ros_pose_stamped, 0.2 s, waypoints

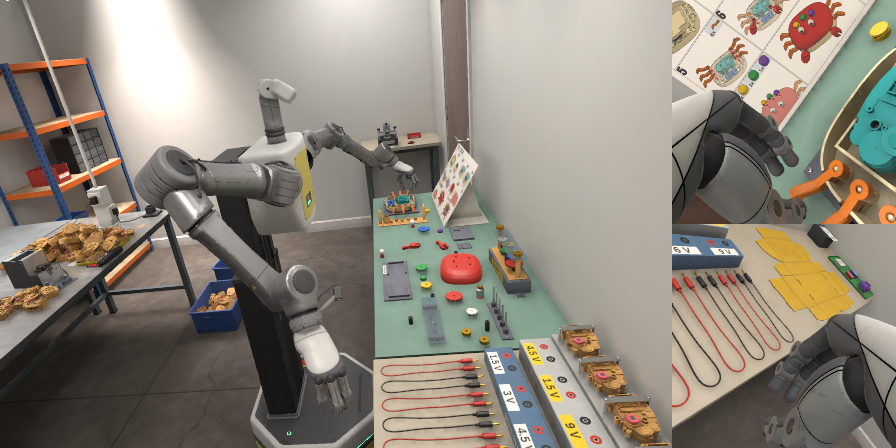R 250 -737 170, 0 0 -100, 43 -90 0, 22, tips 15 31 134, 26 70 136, 7 70 135, -11 43 71. L 500 787 63, 6 16 -99, -96 30 -1, 30, tips 15 -26 134, 26 -72 135, 7 -73 135, -11 -44 66. Base. Camera 394 -1376 807, -13 91 -38, 99 8 -15
right_pose: {position: {x: 0.2505, y: -0.7374, z: 0.1701}, orientation: {x: 0.976, y: 0.219, z: -0.001, w: 0.000}}
right_gripper: {position: 0.0225}
right_thumb: {thumb_x: 0.0154, thumb_y: 0.0314, thumb_z: 0.1343}
right_index: {index_x: 0.0260, index_y: 0.0702, index_z: 0.1357}
right_middle: {middle_x: 0.0065, middle_y: 0.0701, middle_z: 0.1350}
right_ring: {ring_x: -0.0106, ring_y: 0.0432, ring_z: 0.0714}
left_pose: {position: {x: 0.4998, y: 0.7868, z: 0.0629}, orientation: {x: -0.592, y: 0.802, z: 0.045, w: 0.071}}
left_gripper: {position: 0.0296}
left_thumb: {thumb_x: 0.0146, thumb_y: -0.0264, thumb_z: 0.1339}
left_index: {index_x: 0.0264, index_y: -0.0717, index_z: 0.1352}
left_middle: {middle_x: 0.0075, middle_y: -0.0726, middle_z: 0.1353}
left_ring: {ring_x: -0.0113, ring_y: -0.0445, ring_z: 0.0656}
base: {forward: 0.0000, left: 0.0000, turn_left: 0.000}

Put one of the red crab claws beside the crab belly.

right_pose: {position: {x: 0.2503, y: -0.7375, z: 0.1702}, orientation: {x: 0.976, y: 0.219, z: -0.001, w: 0.000}}
right_gripper: {position: 0.0227}
right_thumb: {thumb_x: 0.0151, thumb_y: 0.0316, thumb_z: 0.1342}
right_index: {index_x: 0.0261, index_y: 0.0704, index_z: 0.1357}
right_ring: {ring_x: -0.0106, ring_y: 0.0440, ring_z: 0.0709}
left_pose: {position: {x: 0.5023, y: 0.7660, z: 0.0987}, orientation: {x: -0.557, y: 0.827, z: 0.039, w: 0.069}}
left_gripper: {position: 0.0492}
left_thumb: {thumb_x: 0.0126, thumb_y: -0.0154, thumb_z: 0.1339}
left_index: {index_x: 0.0254, index_y: -0.0837, index_z: 0.1352}
left_middle: {middle_x: 0.0065, middle_y: -0.0836, middle_z: 0.1353}
left_ring: {ring_x: -0.0103, ring_y: -0.0435, ring_z: 0.0706}
base: {forward: 0.0000, left: 0.0002, turn_left: 0.000}
